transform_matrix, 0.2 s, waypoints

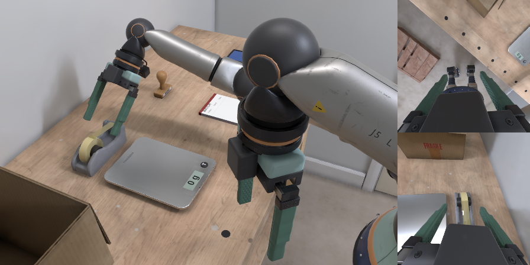R 558 -568 976, 57 35 -75, 57 -82 5, 80. L 406 -61 1152, 0 0 -100, 0 -100 0, 80. Camera 575 220 1556, -24 -74 -63, -95 32 -1
right matrix: 0.596 0.570 0.566 0.558 0.451 -0.821 0.351 -0.568 0.664 0.046 -0.746 0.976; gripper: 0.080
left matrix: 1.000 0.001 0.001 0.406 0.001 -1.000 -0.001 -0.061 0.001 0.001 -1.000 1.152; gripper: 0.080

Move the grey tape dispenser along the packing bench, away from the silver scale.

right matrix: 0.604 0.555 0.572 0.566 0.441 -0.830 0.341 -0.566 0.664 0.046 -0.746 0.948
left matrix: 1.000 0.000 0.001 0.406 0.000 -1.000 0.000 -0.061 0.001 0.000 -1.000 1.152
